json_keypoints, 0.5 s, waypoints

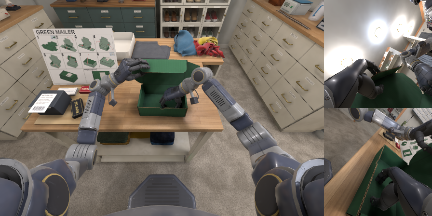R 490 -45 17, 1 0 -100, 10 100 0, 46, tips 15 16 124, 23 78 125, 6 75 124, -10 42 60, -22 40 54. L 566 75 197, 43 -89 -16, 22 28 -93, 31, tips 14 -27 124, 23 -73 125, 6 -72 125, -10 -41 62, -21 -39 57. Base. Head 0 54. Camera 102 1 542, 59 0 -81, 0 -100 0
{"right": {"points": [489.3, -44.6, 136.6, 487.0, -77.3, 16.6, 493.4, -12.0, 16.6], "thumb": [15.1, 15.5, 123.6], "index": [23.5, 77.6, 124.5], "middle": [6.1, 74.6, 124.5], "ring": [-10.1, 41.5, 59.7], "little": [-21.9, 40.1, 54.2]}, "left": {"points": [514.0, 181.6, 217.1, 571.8, 82.4, 173.8, 560.6, 68.2, 220.9], "thumb": [14.3, -27.0, 123.9], "index": [23.5, -72.9, 124.5], "middle": [5.9, -72.2, 124.8], "ring": [-9.8, -41.3, 62.0], "little": [-21.5, -38.9, 56.9]}, "base": [0.0, 0.0, 0.000], "head": [0.001, 0.944]}

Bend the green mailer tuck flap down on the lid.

{"right": {"points": [489.4, -46.0, 119.7, 487.6, -71.1, -0.4, 492.3, -20.6, -0.3], "thumb": [15.1, 23.3, 123.6], "index": [23.2, 74.2, 124.7], "middle": [6.1, 74.4, 124.6], "ring": [-10.1, 42.1, 58.4], "little": [-21.1, 40.5, 53.8]}, "left": {"points": [500.7, 227.6, 231.0, 557.7, 127.9, 189.5, 548.0, 115.0, 231.4], "thumb": [14.6, -26.6, 123.9], "index": [22.0, -67.3, 125.2], "middle": [6.0, -66.1, 124.8], "ring": [-9.8, -40.8, 65.2], "little": [-21.4, -39.1, 59.6]}, "base": [0.1, 0.0, 0.000], "head": [-0.001, 0.943]}
